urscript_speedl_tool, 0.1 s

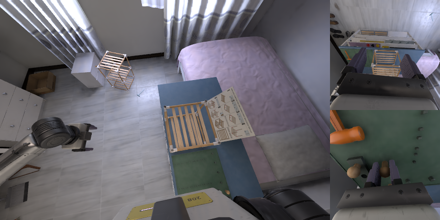R 383 1029 -304, 0 100 0, -17 0 99, 23. L -348 521 62, 5 100 1, -3 -1 100, 84. Base. Camera 1064, 0 93 36, 100 0 0

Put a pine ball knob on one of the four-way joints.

speedl(in_tool([0.001, 0.001, -0.155, 0.00, 0.00, 0.00]), a=5) # right
rq_move(255) # right
speedl(in_tool([0.000, 0.000, 0.000, 0.00, 0.00, 0.00]), a=5) # left
rq_move(26) # left
set_base([0.000, 0.000, 0.00])
